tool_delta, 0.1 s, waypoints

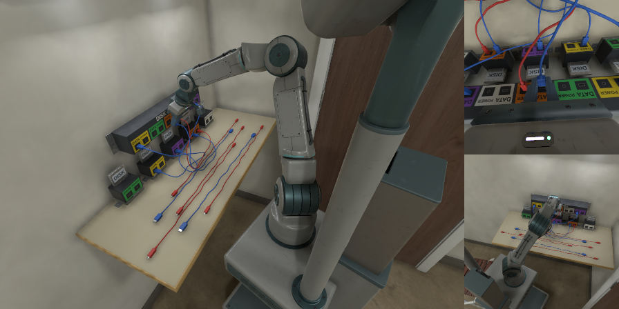R -264 474 833, -46 86 21, -42 0 -91, 16. Base. Camera 676, -3 62 78, 100 4 0

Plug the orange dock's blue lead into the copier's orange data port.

R483500511499500499484 B500500500
